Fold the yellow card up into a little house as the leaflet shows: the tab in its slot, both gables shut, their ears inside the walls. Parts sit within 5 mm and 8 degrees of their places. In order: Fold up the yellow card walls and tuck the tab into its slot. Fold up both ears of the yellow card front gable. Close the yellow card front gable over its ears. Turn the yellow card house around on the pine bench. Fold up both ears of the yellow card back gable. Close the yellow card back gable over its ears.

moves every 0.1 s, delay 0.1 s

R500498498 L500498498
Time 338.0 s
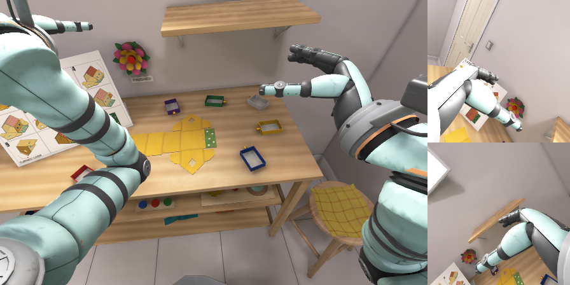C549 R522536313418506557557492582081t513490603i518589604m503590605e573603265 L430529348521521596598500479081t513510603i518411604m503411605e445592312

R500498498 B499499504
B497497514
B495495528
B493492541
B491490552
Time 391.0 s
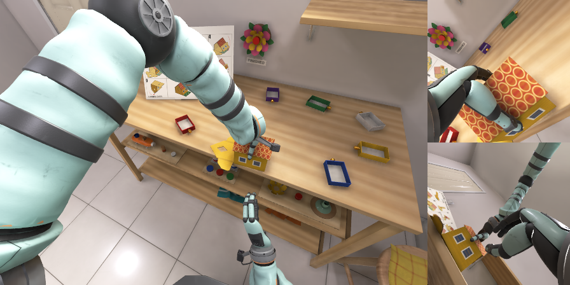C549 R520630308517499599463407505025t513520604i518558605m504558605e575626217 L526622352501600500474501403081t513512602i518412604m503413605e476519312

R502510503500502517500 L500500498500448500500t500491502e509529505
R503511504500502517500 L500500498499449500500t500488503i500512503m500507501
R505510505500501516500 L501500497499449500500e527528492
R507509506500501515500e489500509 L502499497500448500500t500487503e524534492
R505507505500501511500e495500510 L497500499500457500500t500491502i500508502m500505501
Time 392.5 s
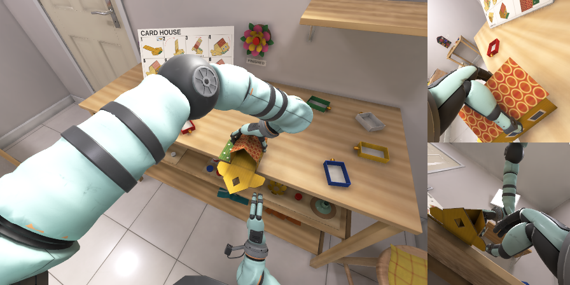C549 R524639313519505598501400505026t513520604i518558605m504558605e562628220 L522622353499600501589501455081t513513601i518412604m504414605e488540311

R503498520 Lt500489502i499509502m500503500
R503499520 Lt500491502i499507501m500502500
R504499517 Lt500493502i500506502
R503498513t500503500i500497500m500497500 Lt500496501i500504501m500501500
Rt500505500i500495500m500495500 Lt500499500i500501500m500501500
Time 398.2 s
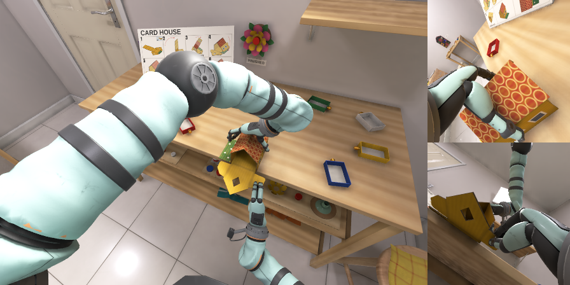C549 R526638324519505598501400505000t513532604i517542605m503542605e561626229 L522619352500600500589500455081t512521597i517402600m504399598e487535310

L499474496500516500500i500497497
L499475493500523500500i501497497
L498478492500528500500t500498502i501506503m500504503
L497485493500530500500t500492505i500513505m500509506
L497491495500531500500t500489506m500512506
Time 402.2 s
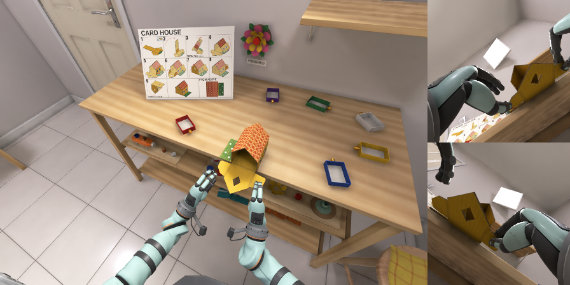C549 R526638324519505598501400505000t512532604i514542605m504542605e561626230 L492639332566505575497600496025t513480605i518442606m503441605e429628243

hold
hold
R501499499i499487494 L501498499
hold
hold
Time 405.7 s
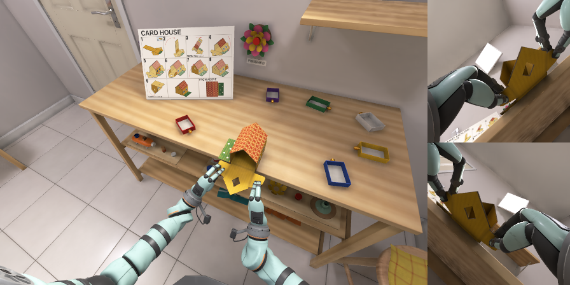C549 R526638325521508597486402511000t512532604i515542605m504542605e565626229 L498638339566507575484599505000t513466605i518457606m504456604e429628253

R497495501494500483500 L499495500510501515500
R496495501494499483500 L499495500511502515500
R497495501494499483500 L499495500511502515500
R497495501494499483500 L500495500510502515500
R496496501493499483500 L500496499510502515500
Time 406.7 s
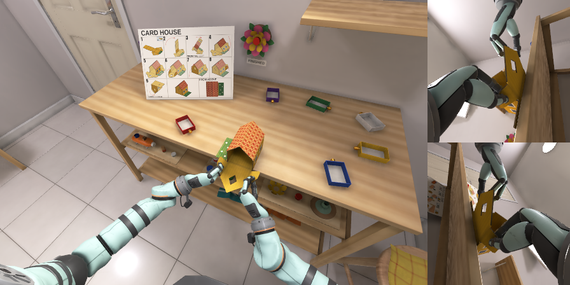C549 R522635326525516596430435529000t513532604i515542605m504541605e581622229 L498634340565514574437565543000t513466605i518457606m504456604e412621263

R497497502494497484500 L501496500510504514500
R497496502494497485500 L502497500509504513500t503478490m500504498
R497496503494497486500 L502497500508504512500
R497497503494497486500 L501497500508504513500
R497497503494496486500 L502497500509505513500
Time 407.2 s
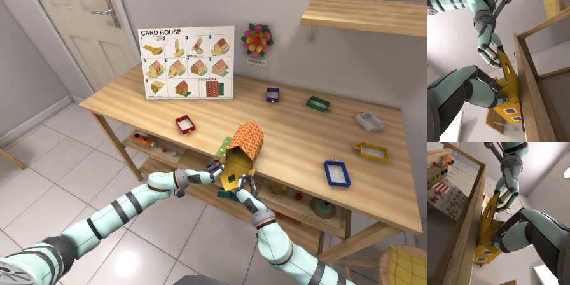C549 R520634328525520595412464531000t513532604i515542605m504541605e585620232 L498634340567519572427536558000t513466605i518457606m504456604e403613272

R496497503494496486500 L502497500508505513500
R496498503493497485500 L502497499508505514500
R496498503492497485500 L502497500508505514500
R497498503491496486500 L502498500508505514500
R498497504490496487500 L503497500506505515500
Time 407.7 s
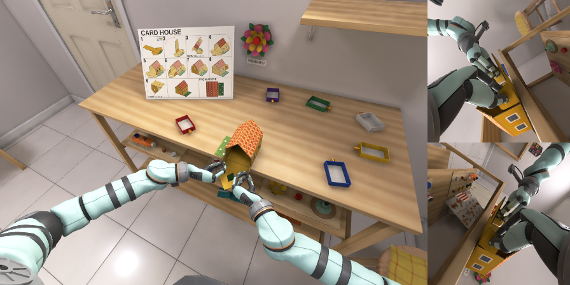C549 R518633330525524594404491528000t513532604i515542605m504541605e590614242 L499633341567524570426510567000t513466605i518457606m504456604e399604281

R497497505489497489500 L503496500504504515500
R498496505489498492500 L503496501502503514500
R500495504488498494500e504476526 L504495502499503513500
R502494505487499499500e505475524 L504493503494503511500
R503492507486500504500 L504492504490502510500
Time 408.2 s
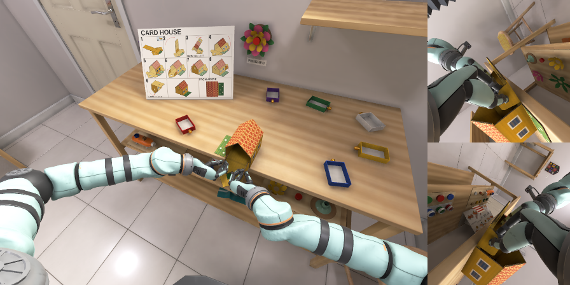C549 R517632332525540588403515521000t513532604i515542605m504541605e593599258 L501632342562539568432486572000t513466605i518457606m504456604e398581301

R504492507485500507500 L504491505487501510500
R505491507485500509500 L505490505484501509500
R506491508485500510500 L505491506483501508500
R506492508484501511500 L505491507483500508500
R506492509484501511500 L505491507483500508500
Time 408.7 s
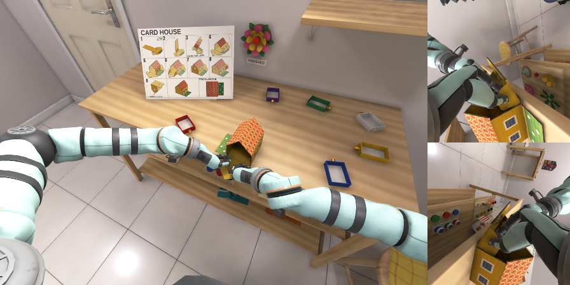C549 R518630335518566573402507518000t513532604i515542605m504541605e597586266 L502629345554565553434495575000t513466605i518456606m504456604e406568311

R506493509485501511500 L505492507483500508500
R506494508486502511500 L505493507484499507500
R505495506488502510500t501520491i501485493 L505494505486499506500
R504497504493501506500 L503496502492500504500
R502498501497500502500
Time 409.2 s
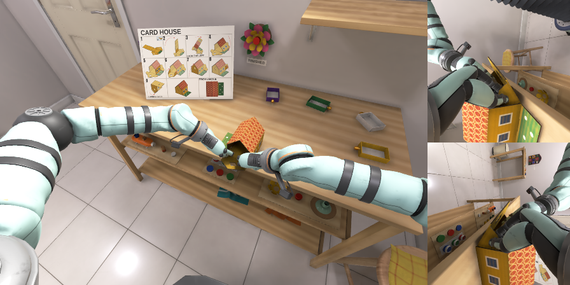C549 R520627339507583555402494520000t513532604i516542605m504541605e599576270 L504627349544583533432507573000t513466605i518456606m504456604e413564316

Ri499488494m499495497
hold
Ri497490496
Ri495493497m501495497
Li498519492
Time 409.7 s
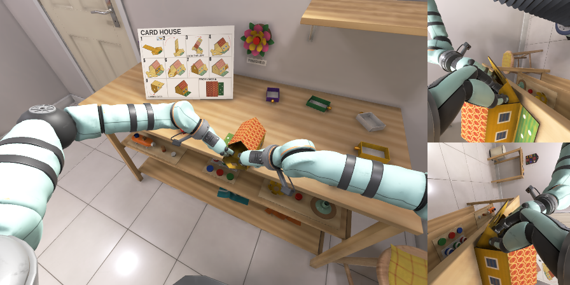C549 R520627339505585553402493521000t514534604i521543606m503543606e599575271 L504627349543584532432507573000t514466605i518456606m504457604e414564317

Rt501517492i496488495 L500497497
Ri497487494m500493496
hold
Ri498486494m500492496
Ri497488495m501494497
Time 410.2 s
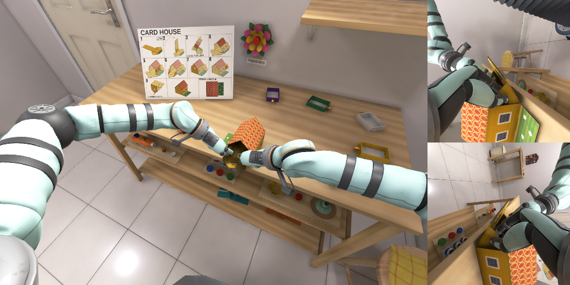C549 R520627339505585553402493521000t513534603i520543606m502544605e599574271 L504627349543584532432507573000t514467605i517456606m504457604e414563317

L501498499
Ri495490496
Ri497487494m501494497
Li499517492m500502499
Rt502517493i499485493m501493497
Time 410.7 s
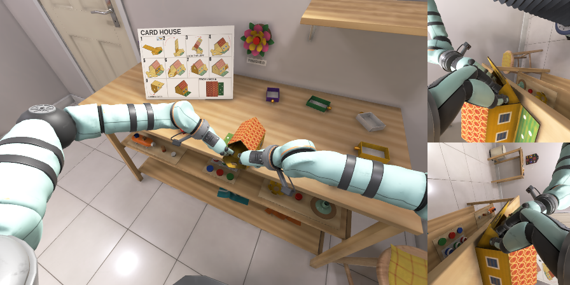C549 R521627339505585552402493521000t513534603i517543606m503544605e599574270 L504627349543584532432507573000t514467605i517456606m504457604e414564317

hold
hold
hold
hold
Rt501510497i500492497m500496498 Lt501488496i498510496m500502499
Rt500501500i500499500m500499500 Lt500499500i500501500m500501500
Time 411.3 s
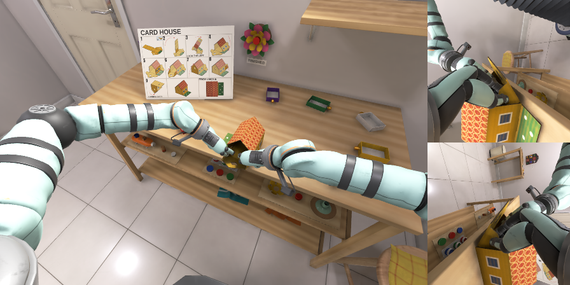C549 R520627339505585553402493521000t512534603i516543606m503543606e599575270 L504627349543584532432507573000t514466605i519456606m504456604e414564317

Rt500499500i500501500m500501500 Lt500501500i500499500m500499500
Rt500499500i500501500m500502500 Lt500501500i501499500m500498500
Rt500499499i499504500m500503499 Lt500501500i500498500m500497500
Rt500499499i499504500m500504500 Lt500501499i500495500m500496500
Rt501496499i500506498m500507500 Lt500503498i500494498m500494500
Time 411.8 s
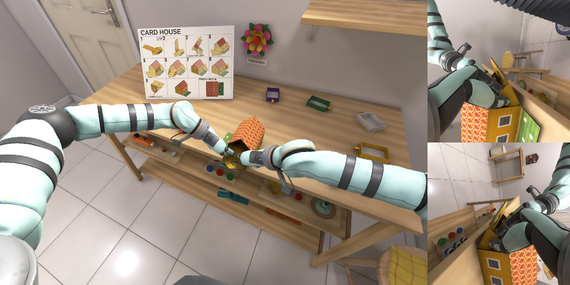C549 R521627339505585553402493521002t512530604i516544606m503545605e599575270 L504627349543584532432507573003t513471606i519455606m504455604e414564317

Rt501495500i501511498 Lt500503498i500489498
Rt501494501i502509499 Li500492499m500497501
Rt500497501i501504500 Li499496500
Rt500500501 L500498499t499499501m500499501
R502499498t500503500 L499498500i499502500
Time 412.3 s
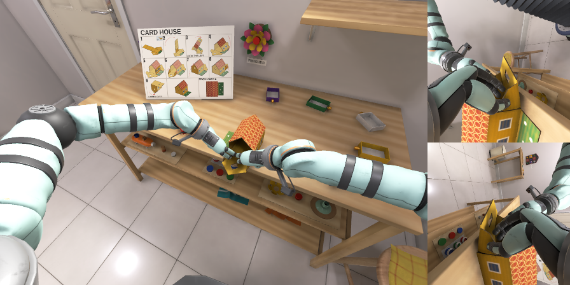C549 R520627339505585553402493521016t513524604i517554605m503552605e599575270 L504627349543584532432507573014t513474604i518446605m504449605e414564317

R502494495 L497497499
R500482490 L495493496i500501500
R499479484502501499500 L493488493
R498486478507504498500 L492484492
R499494475511507497500 L493481494499500500500
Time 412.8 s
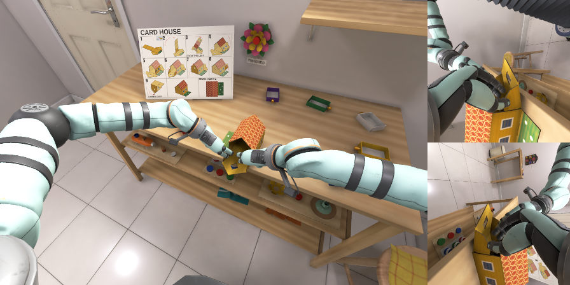C549 R521622335506584554402493521013t513526604i517552605m503552605e601573269 L502625347543584532432507573012t512473605i517448605m504448605e412562316

R500498476514509497500i501500500 L496478497497499499500
R500501478515510497500 L499475500496499499500
R499502480516510496500 L500472503495498498500
R497503482516509496500t500504500i500496500m500494500 L502474504494497499500
R495504484516507498500 L503479505495496501500
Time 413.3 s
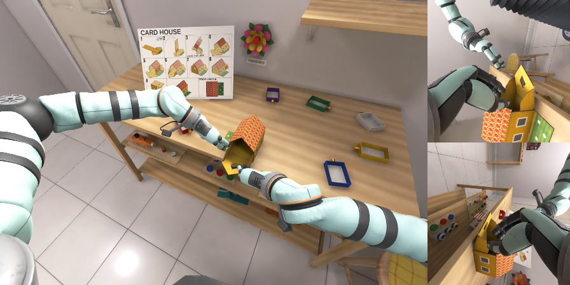C549 R521621324521567571407492535013t513527604i518552605m503552605e601592258 L500612347544585528431513571012t512473605i517448605m504448605e408556315

R493506486517504499500t500504500i500496500e490527478 L506484506496495503500
R492509487519501500500t500504500i500496500m500494499e493522478 L510489506497494505500
R492512487519498501500t500504500i500496500 L513491506499493506500
R491515488519498501500t500504500i500496500 L516493506499493507500
R491517491519498501500t500504500i500495500 L519493506499493507500
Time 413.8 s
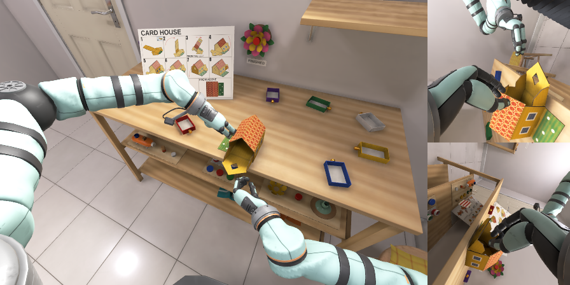C549 R517626317525539589409479535000t513533604i518546605m503543605e595610242 L504605351534590526422512562012t512473605i517448605m504448605e415549318

R490517493519497501500t500502500i500498500 L521494507499493506500
R490517496519497501500t501511496i499493497m501496499e486513491 L520495507499494506500
R490517500519497501500t503522490i498486493m501492497e483509500 L519496506499495505500
R489516507518497502500t503526486i498483491m501491495e480507508 L517497505500496504500
R487515517517496503500t502516492i498489494m500495497e473504517 L515497504500496504500
